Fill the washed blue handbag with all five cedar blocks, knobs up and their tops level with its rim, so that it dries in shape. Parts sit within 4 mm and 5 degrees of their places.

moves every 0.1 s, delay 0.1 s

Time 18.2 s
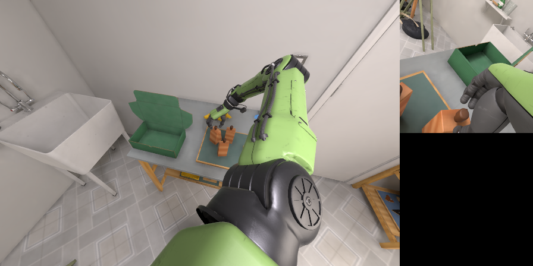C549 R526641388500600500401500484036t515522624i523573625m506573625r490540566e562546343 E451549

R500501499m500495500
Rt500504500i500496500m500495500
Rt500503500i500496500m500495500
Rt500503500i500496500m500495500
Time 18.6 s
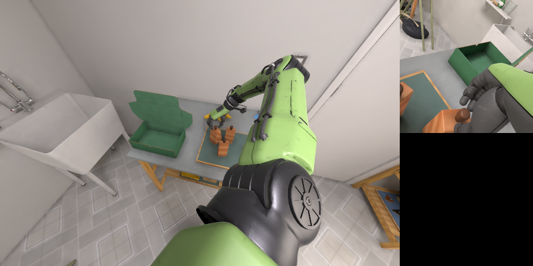C549 R526642388500600500401500484024t515527624i523567625m506565626r490540566e562546343 E451549

Rt500503500i500496500m500495499
Rt500504500i500496500m500495500
Ri500496500m500495500
Rt500504500i500496500m500495500
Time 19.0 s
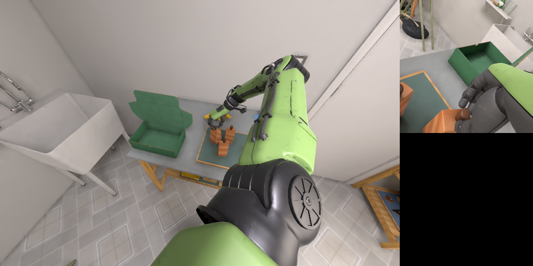C549 R526642388500600500401500484016t516531624i523563625m506560625r490540566e562546343 E451549

Rt499504500i500496500m500495500
Rt499499500i500496500m501500500
Rt500503499i500499500m500498499
Rt501510497i499497498m500496497r500500498
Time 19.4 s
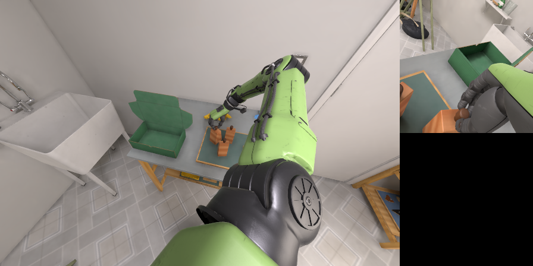C549 R526642388500600500401500484012t515531624i524559626m506557626r490540566e562546343 E451549

Rt502512496i499497498m499495497r500500497
Ri499496498
Rt501510497i499494498m500495498r500500497
Rm500497499r500500497
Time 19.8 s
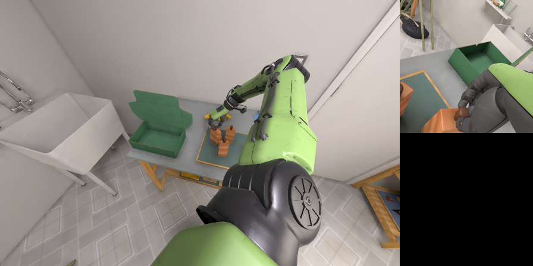C549 R526642388500600500401500484009t516535623i524561625m506555624r490540563e562546343 E451549

Ri499492498
R500500500r500500497
hold
Rr500501497
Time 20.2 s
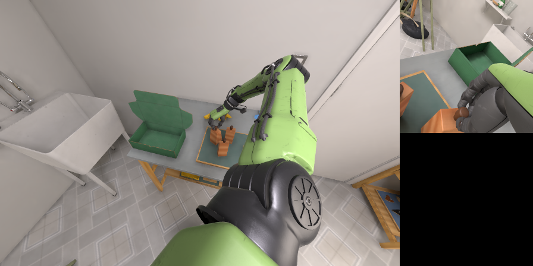C549 R526642388500600500401500484008t515534624i524560625m506555624r490540560e562546343 E451549

hold
hold
Rm500498500r500501498
hold
R500497500e500497500
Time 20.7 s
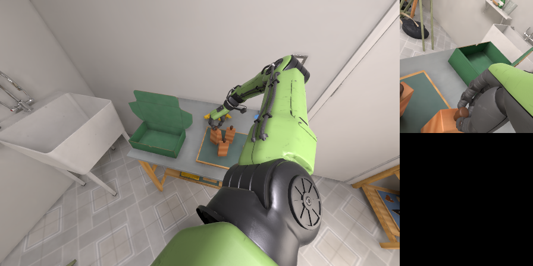C549 R526642388500600500401500484008t515534624i524560625m506555625r490542556e562546343 E451549

R500492500e500491500
R499485500e500484500
R499478499e499480500
R500472499r500501500e499477500
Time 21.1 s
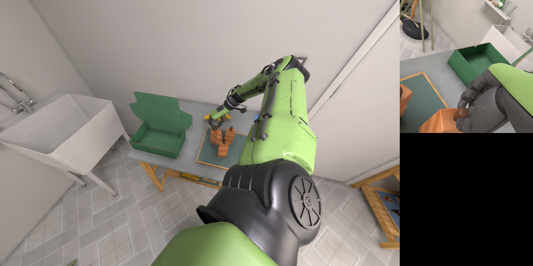C549 R526642388500600500401500484008t515534624i524560625m506555625r490542556e562544343 E451549

R500471499t502511497i498491497m500497498e499476500
R500473499501500499500t502512497m500496498e499476500
R500474499t502514496i498490497e499477500
R500476498e500477500
